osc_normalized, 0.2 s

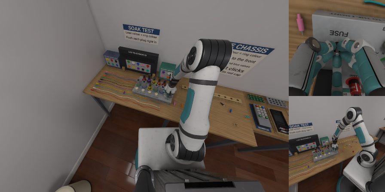R 525 -53 82, 1 0 -100, 93 37 1, 14, tips 0 -16 146, 14 -5 146, 9 12 146, -9 13 147, -15 -4 146. Base. Camera 13 185 857, 55 -1 -84, -2 -100 0

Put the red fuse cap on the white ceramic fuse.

[0.006, 0.003, 0.072, 0.000, 0.000, 0.000, 0.80, 0.000, 0.000, 0.000, 0.000, 0.000, 0.000, 0.004, 0.003, 0.006, 0.000, 0.000, 0.000, 0.000, 0.000, 0.000, 0.000, 0.000, 0.000]
